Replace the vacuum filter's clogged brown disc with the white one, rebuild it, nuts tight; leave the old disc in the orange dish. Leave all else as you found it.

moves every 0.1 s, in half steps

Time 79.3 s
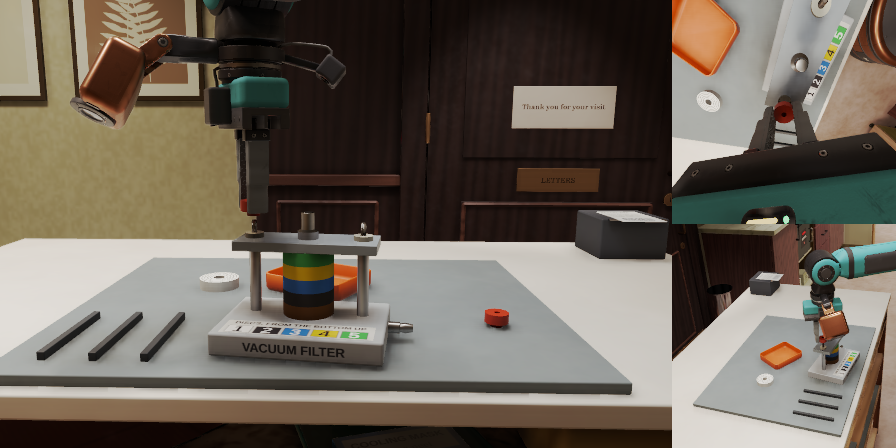C510 R478523389500600500538500407024

R455484527500526500500
R436496542500536500500
R422512551500544500500
R417524556500548500500
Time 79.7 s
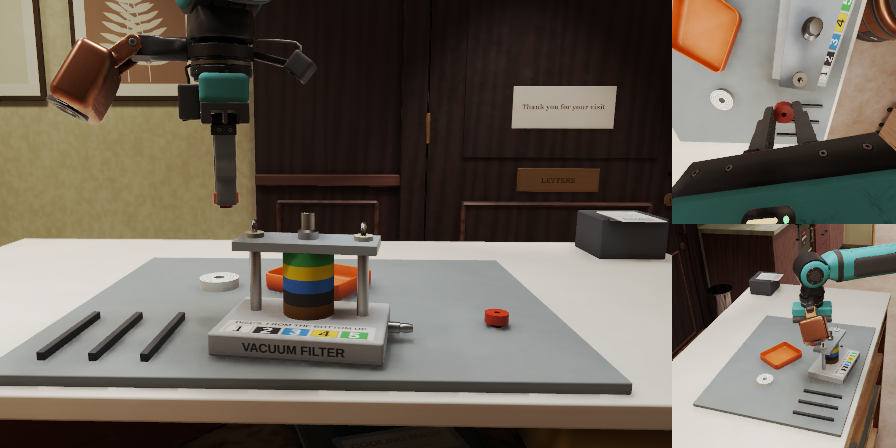C510 R469523396500600500520500402024

R415532556500548500500
R415538556502548500500
R415544556502550500500
R417550554502550500500
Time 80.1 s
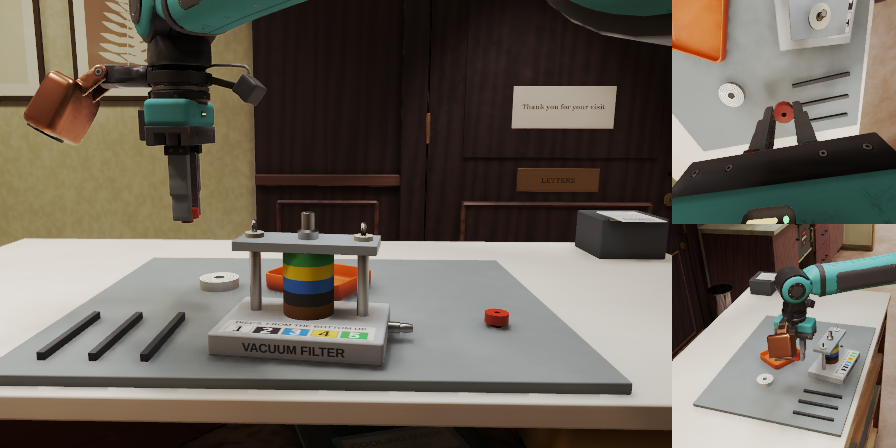C510 R456529405501600500493500400024

R420556553500550500500
R422562549500550502500
R429568548500550502500
R434574543502550500500
